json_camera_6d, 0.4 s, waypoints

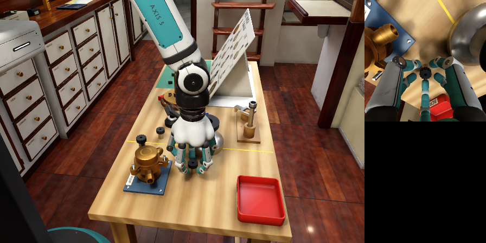R 28 109 723, 3 83 56, 96 14 -25, 41, tips 0 -29 146, 27 -9 147, 17 23 146, -16 23 147, -28 -9 147. Base. Camera 529, -2 -83 -56
{"arm": {"position": [0.028, 0.109, 0.723], "rotation": [0.285, -0.539, 0.792, 0.958, 0.138, -0.250], "gripper": 0.041, "thumb": [0.000, -0.029, 0.146], "index": [0.027, -0.009, 0.147], "middle": [0.017, 0.023, 0.146], "ring": [-0.016, 0.023, 0.147], "little": [-0.028, -0.009, 0.147]}, "base": [0.000, 0.000, 0.000]}

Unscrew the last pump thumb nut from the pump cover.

{"arm": {"position": [0.027, 0.092, 0.711], "rotation": [0.302, -0.536, 0.788, 0.953, 0.151, -0.262], "gripper": 0.038, "thumb": [0.000, -0.027, 0.147], "index": [0.024, -0.008, 0.146], "middle": [0.015, 0.021, 0.145], "ring": [-0.015, 0.021, 0.147], "little": [-0.025, -0.008, 0.147]}, "base": [0.000, 0.000, 0.000]}
